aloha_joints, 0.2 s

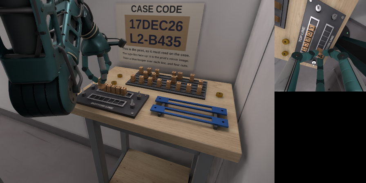R joints -50 -9 134 -25 -93 -154, 288 166 101, 0 -7 -100, -97 -24 1, 15, tips 0 -15 151, 14 8 151, -14 8 152. Torso joints 770. Base. Camera 0 -308 354, 61 62 -50, 70 -71 -1
[-0.876, -0.159, 2.335, -0.429, -1.616, -2.684, 0.10, 0.000, -0.015, 0.151, 0.014, 0.008, 0.151, -0.014, 0.008, 0.152, 0.770, 0.000, 0.000, 0.000]

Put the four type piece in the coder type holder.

[-0.892, -0.183, 2.327, -0.388, -1.568, -2.762, 0.00, 0.000, -0.010, 0.149, 0.004, 0.003, 0.146, -0.004, 0.003, 0.147, 0.770, 0.000, 0.000, 0.000]
